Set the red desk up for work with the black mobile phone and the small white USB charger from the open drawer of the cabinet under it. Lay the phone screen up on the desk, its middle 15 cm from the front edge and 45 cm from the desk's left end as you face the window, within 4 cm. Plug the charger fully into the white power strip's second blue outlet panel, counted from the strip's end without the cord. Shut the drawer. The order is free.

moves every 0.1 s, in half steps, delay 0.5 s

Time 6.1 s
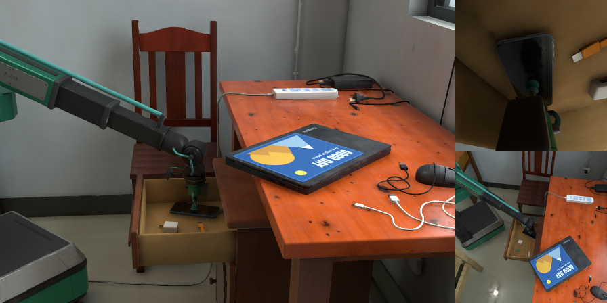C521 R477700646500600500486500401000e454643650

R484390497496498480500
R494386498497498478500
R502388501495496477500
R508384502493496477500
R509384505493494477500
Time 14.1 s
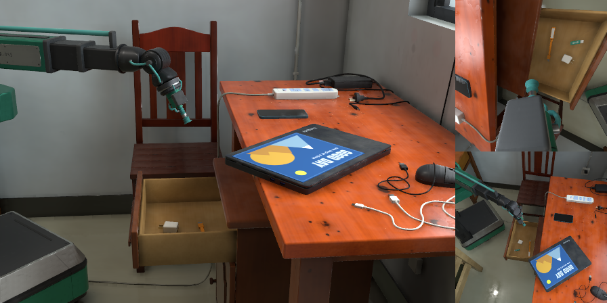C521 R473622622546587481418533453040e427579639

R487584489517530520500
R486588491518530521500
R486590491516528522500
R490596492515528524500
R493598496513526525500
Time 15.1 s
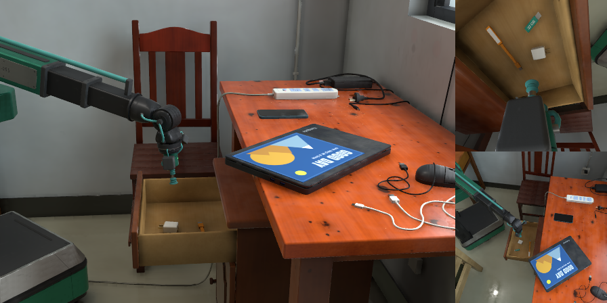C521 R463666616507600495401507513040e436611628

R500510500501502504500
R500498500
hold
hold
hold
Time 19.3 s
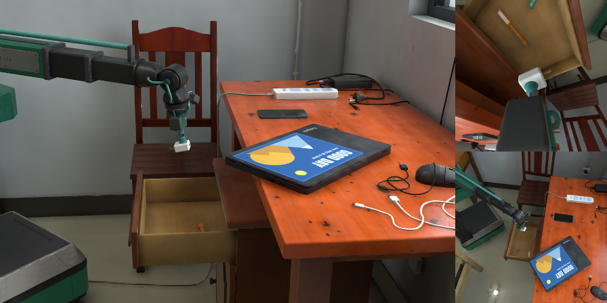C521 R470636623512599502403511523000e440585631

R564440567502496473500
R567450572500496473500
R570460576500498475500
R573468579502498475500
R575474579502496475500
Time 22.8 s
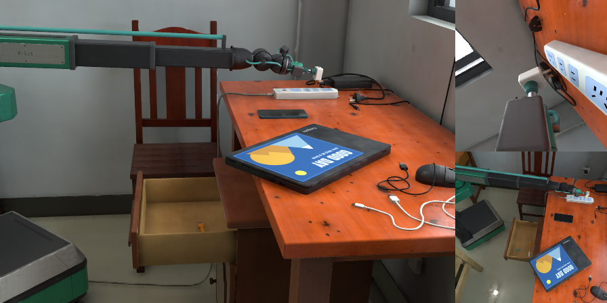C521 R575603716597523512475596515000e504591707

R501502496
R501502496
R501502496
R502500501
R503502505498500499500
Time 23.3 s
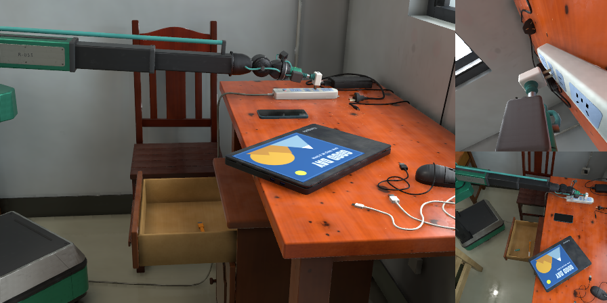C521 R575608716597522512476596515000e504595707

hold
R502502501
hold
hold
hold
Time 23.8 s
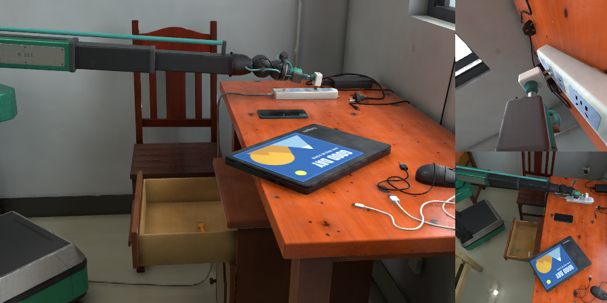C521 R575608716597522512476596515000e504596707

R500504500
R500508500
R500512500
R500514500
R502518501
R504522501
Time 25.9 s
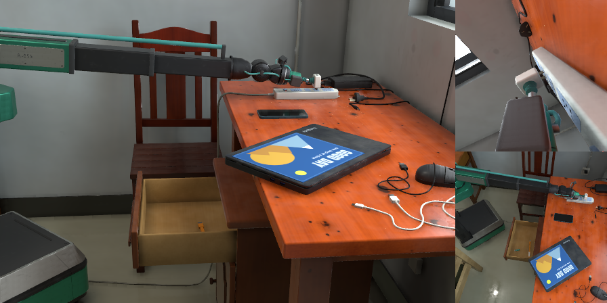C521 R575611716597521512477596515000e503599707

hold
hold
hold
hold
R494496500498500508500
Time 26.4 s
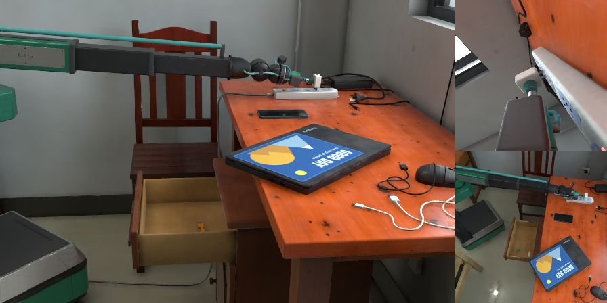C521 R574611716597522512477596515040e502599707

R488492498496500518500
R486486498496500526500
R486484498496500532500
R488480498496500539500
R490474499495500541500
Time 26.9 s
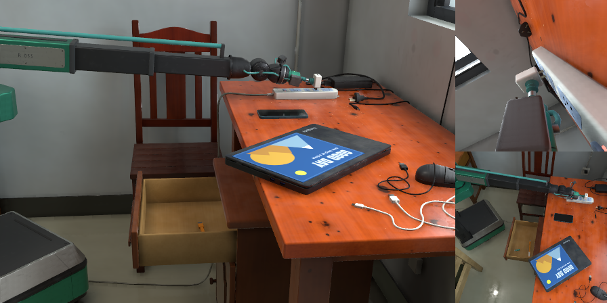C521 R574611716597522512476596515040e502598707

R494474500495500541500
R497474501493500540500
R502474501493500540500
R504476501493500540500
R508480501495500541500
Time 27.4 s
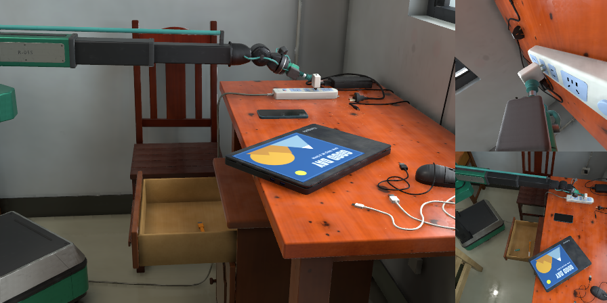C521 R571608715590542511457590513040e503585707

R512488502495500541500
R518494502495500541500
R522500503493500540500
R520508502494500538500
R516512503495500534500
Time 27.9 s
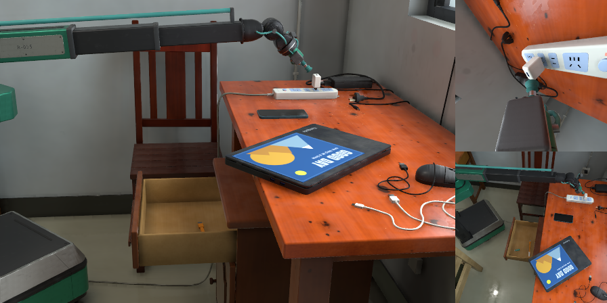C521 R570601715567574508426566509040e513567708

R510512501497500528500
R504512501498500520500
hold
hold
hold
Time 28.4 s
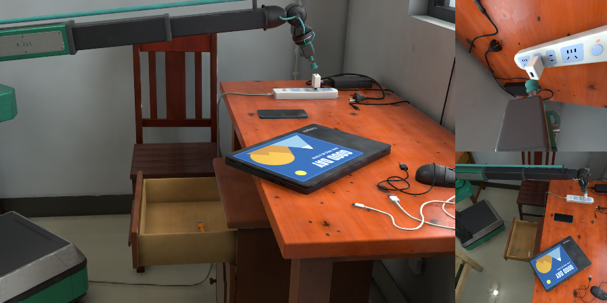C521 R574599716540591505408540507040e532557711

hold
hold
hold
hold
hold
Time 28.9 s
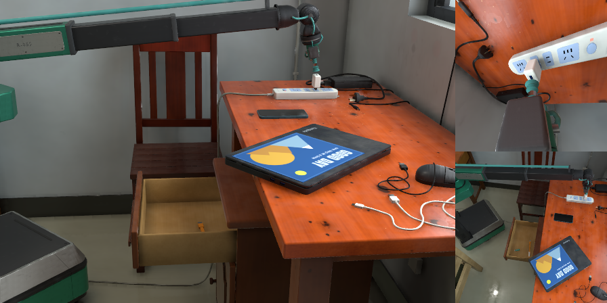C521 R576602716523597503403522506040e540557711

hold
hold
hold
hold
hold
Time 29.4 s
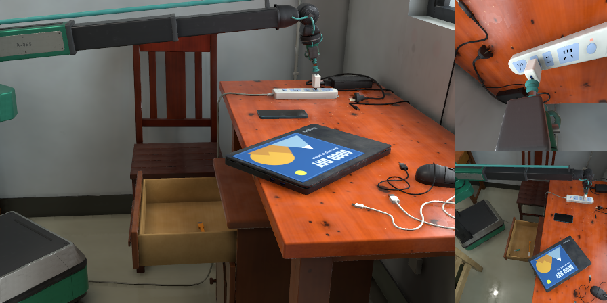C521 R576602716523597503403523506040e540557711

hold
R503504499
R506508500
R508510501
R508510501
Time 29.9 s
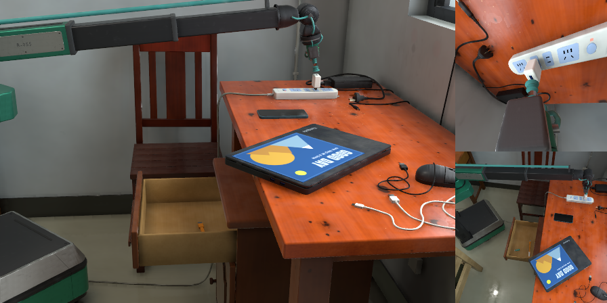C521 R576602716523597503403523506040e540557712

R508508501
R508508501
R506510502
R504510501
R504512501
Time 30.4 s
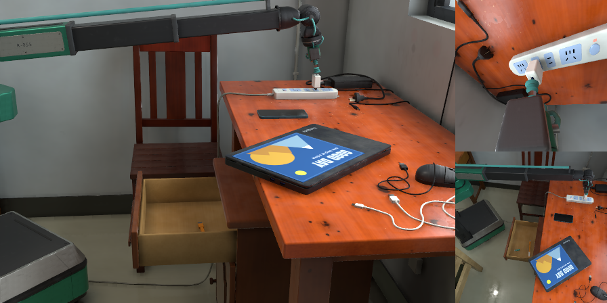C521 R577603716523597503403523506040e541558711

R506512502
R506512502
R506514500
R504516499
R502518501
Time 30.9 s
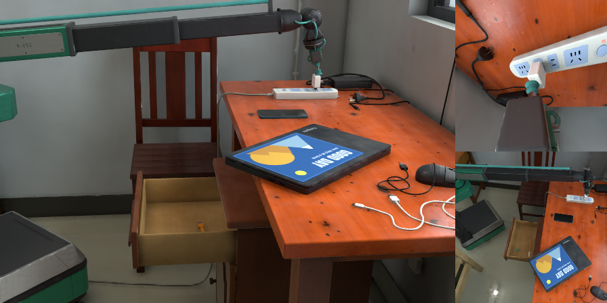C521 R578606716523597503403523506040e543561712

R502520501
R502524501
R503526499
R502526501
R502530501
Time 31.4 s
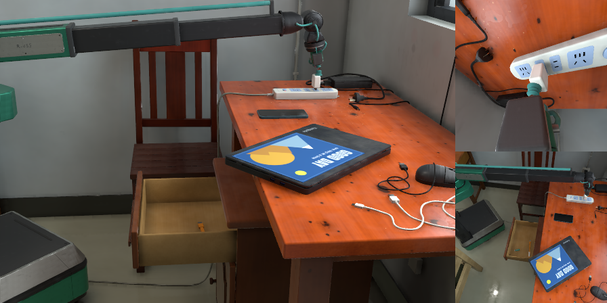C521 R580607716523597503403523506040e544562712

R502532501
R503534499
R503538499
R503538499
R503536499
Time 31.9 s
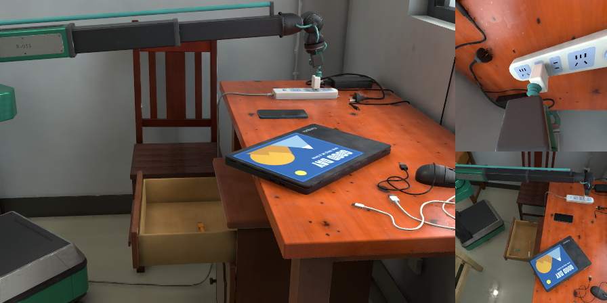C521 R580609716523597503403523506040e544564712

R502538501
R502542501
R502544501
R504508501
R504508499
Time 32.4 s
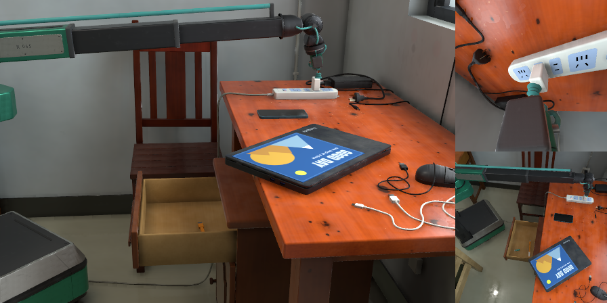C521 R580610716523597503403523506040e544565712

hold
hold
hold
hold
R501486498501500496500
R495462496501500492500
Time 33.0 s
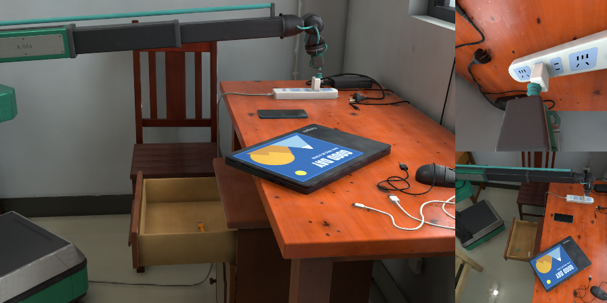C521 R580610716522597503403522506040e544564712

R477446480501502485500
R451444463501504484500
R428462445502506486500
R418482435502506488500
R414492430502506488500
R412496429502506488500
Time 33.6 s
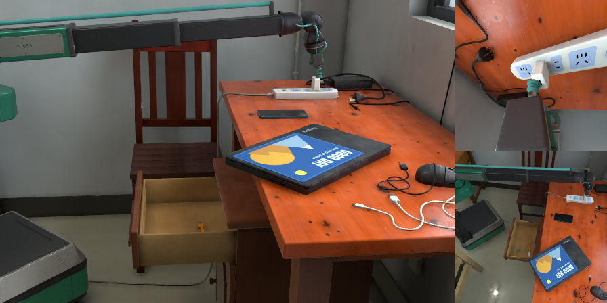C521 R580607716525597503403525506040e543562711

R409500430501506490500
R411502431501508492500
R413502432499508491500
R410504428499508491500
R410504428501508492500
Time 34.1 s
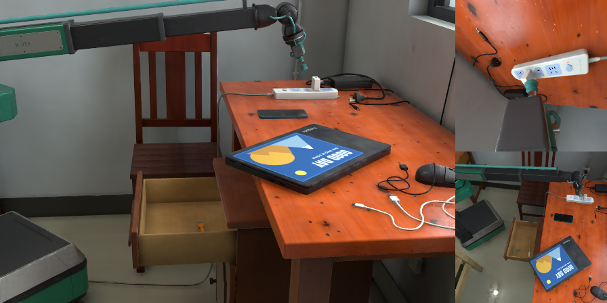C521 R564598704536593503407536510040e519556699

R409506430501508492500
R410508428499508491500
R411510431499508491500
R413512432501508492500
R411514431500508494500
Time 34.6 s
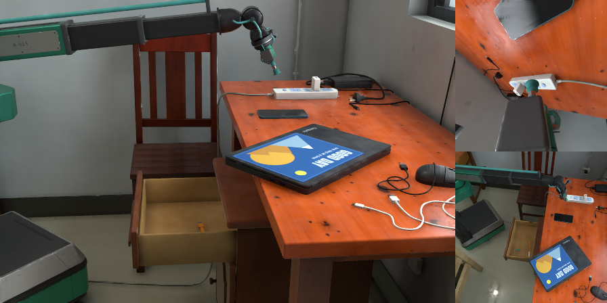C521 R540598686545589501412544516040e491558684

R412516429500508494500
R412518429498508493500
R412522429498506493500
R415524432500506494500
R415530432499504496500
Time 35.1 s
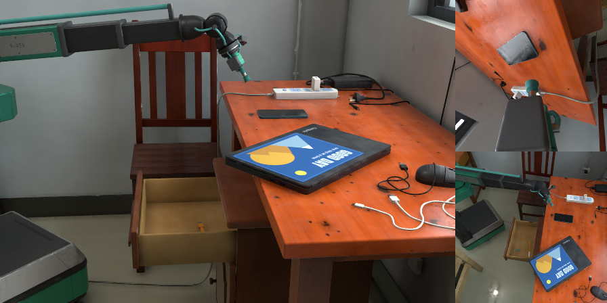C521 R514600667552585497417551523040e464562670

R416534435499504496500
R416538435
R418540435499502497500
R419548438499502497500
R421552438
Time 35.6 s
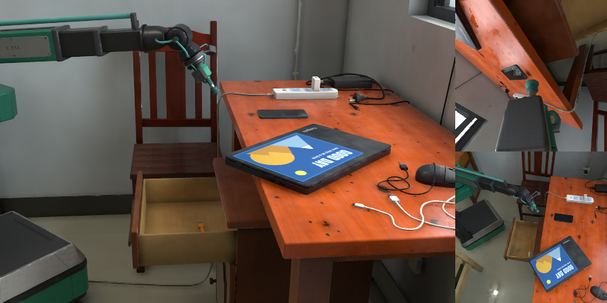C521 R491605649557582493422557528040e439568656

R424558442498500499500
R428564443498498499500
R431572446500496500500
R435576449500494500500
R438580450500494500500
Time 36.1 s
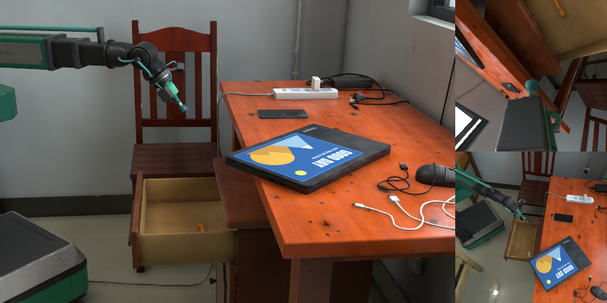C521 R468616632560580492425559529040e416578644

R440584453502494501500
R440586453503496499500
R443588456501496496500
R446590459499496496500
R450592460500496494500
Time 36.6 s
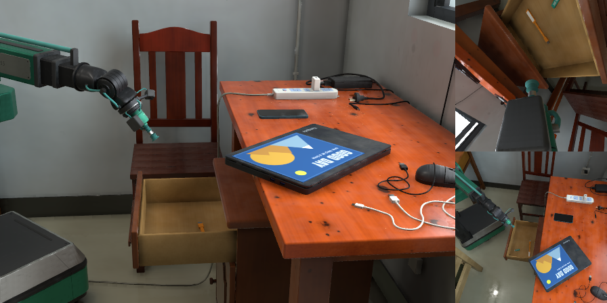C521 R449633618561579493425560527040e398593632

R457596465501498490500
R464602469501500485500
R480600483499502483500
R494596494497502482500
R515582501496502486500
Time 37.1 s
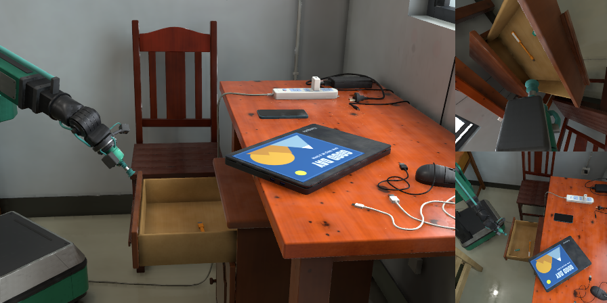C521 R434656606563577497425562524040e384612621

R530560504495502490500
R542534505
R544510506499500497500
R548500507501498498500
R552500509
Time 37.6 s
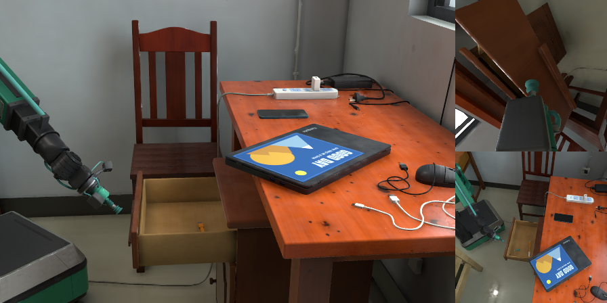C521 R427682600573568496434572524040e374637616

R564500510500496500500
R578500513
R592500513
R604500515500498500500
R613502516500496500500
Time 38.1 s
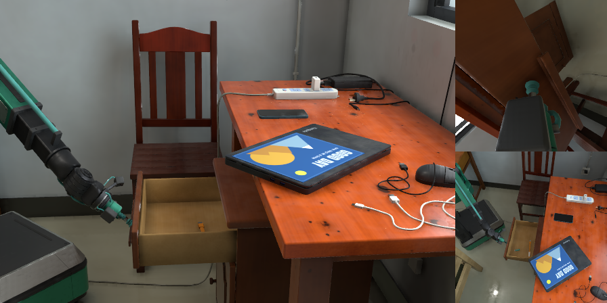C521 R435690601576564494438575522040e382646617

R616502517
R613500516500498500500
R608500517500498500500
R595500512500498500500
R582500512
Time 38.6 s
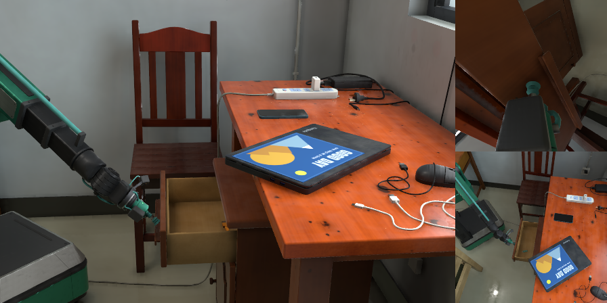C521 R457690604577564496438576521040e401647617

R565500509
R552500509
R538500506
R528500505500498500500
R522500503
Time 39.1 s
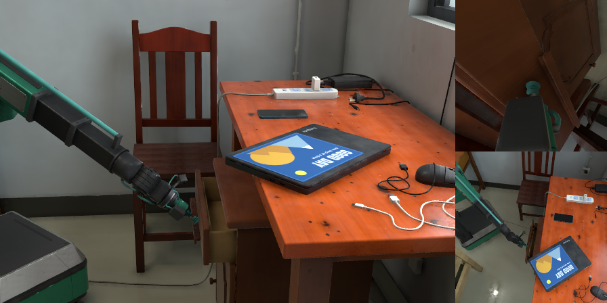C521 R484690607577564498437576519040e427649618

R520502502
R518502502
R516502503
R510500501
hold
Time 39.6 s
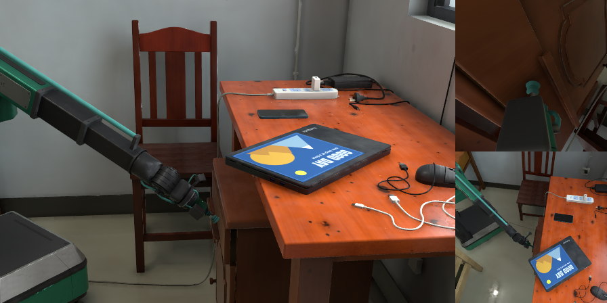C521 R497690609577564498437576519040e439649619

hold
hold
R482494496501500504500
R460486493501502509500
R438476490500502513500
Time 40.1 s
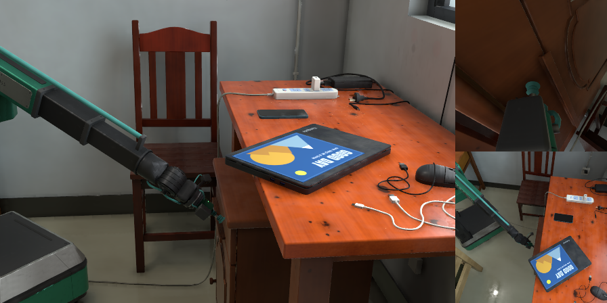C521 R500690609577564498437576519040e442649619

R425470490499502515500
R422470489499502515500
R423472490501502515500
R434476491500500513500
R451482495501500511500
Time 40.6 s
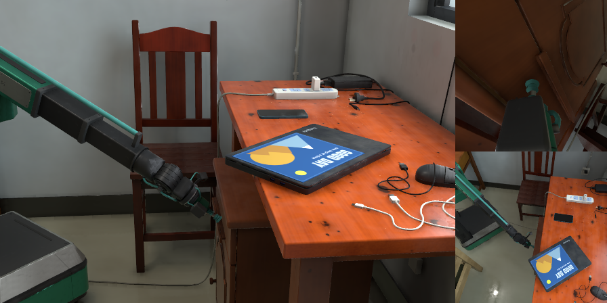C521 R497689609575566498435574519040e440647619

R476490496
R492496498
hold
R500500500
hold
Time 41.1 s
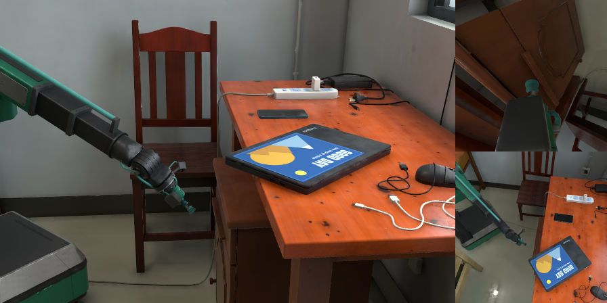C521 R477681606566575498427565520040e425636618

hold
hold
hold
hold
hold
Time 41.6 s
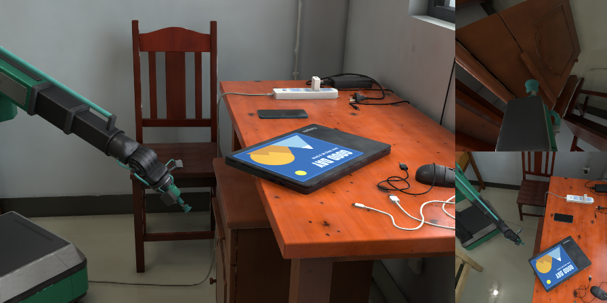C521 R475680606564576498425563521040e423635617

hold
hold
hold
hold
